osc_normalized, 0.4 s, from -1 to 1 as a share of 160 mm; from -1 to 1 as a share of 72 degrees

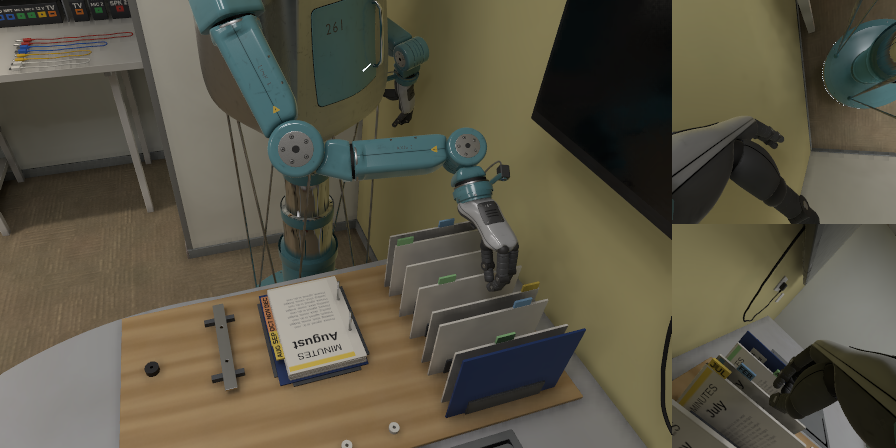R 571 -162 958, 21 -14 -97, 79 -55 25, 7, tips 15 36 124, 21 58 125, 4 58 125. L 15 319 887, -80 14 -59, -60 -29 74, 96, tips 15 12 123, 21 -106 124, 4 -106 125. Base. Camera 728 -795 1592, -47 59 -66, 77 63 2

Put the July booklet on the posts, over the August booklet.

[0.007, 0.011, -0.131, -0.002, 0.003, 0.009, 0.85, 0.000, 0.000, 0.000, 0.000, 0.000, 0.000, 0.000, 0.000, 0.000, 0.000, 0.000, 0.000, 0.000, 0.000, 0.000, -1.00, 0.000, 0.000, 0.000, 0.000, 0.000, 0.000, 0.000, 0.000, 0.000, 0.000, 0.000, 0.000]
